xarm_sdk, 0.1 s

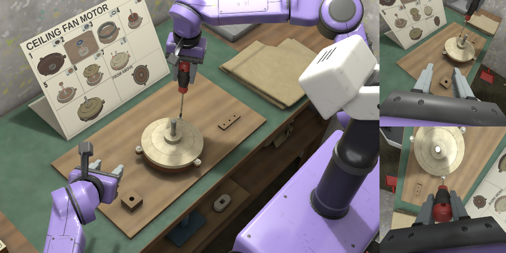R 557 -203 1044, 1 -3 -100, 85 53 -1, 33. L 482 132 1026, 40 -73 -56, -88 -48 1, 42. Base. Camera -27 532 1924, 39 -53 -75, -74 -66 8
right.set_servo_cartesian([557.2, -203.2, 1044.2, -179.4, 1.7, 121.8])
right.set_gripper_position(300)
left.set_servo_cartesian([482.4, 132.4, 1026.5, 179.2, -56.0, -60.5])
left.set_gripper_position(377)
base.move(0.0, 0.0, 0.0)

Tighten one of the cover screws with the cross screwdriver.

right.set_servo_cartesian([556.7, -203.2, 1039.7, -179.5, 1.9, 110.1])
right.set_gripper_position(0)
left.set_servo_cartesian([482.4, 132.5, 1026.5, 179.2, -56.0, -60.5])
